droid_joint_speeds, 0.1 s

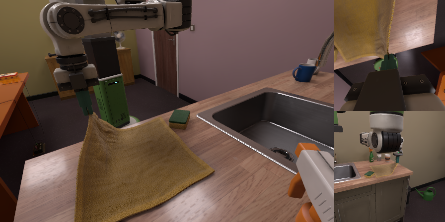R joints 9 87 92 88 -87 -88 -77, 621 -421 1043, 0 0 -100, -35 -94 0, 2. Torso joints 503. Camera 1087 -566 1251, -62 63 -46, 73 68 -5

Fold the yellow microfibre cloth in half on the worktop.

[-0.72, -0.10, -0.11, 0.60, 0.02, 0.05, 0.13, 1.00, 0.000]
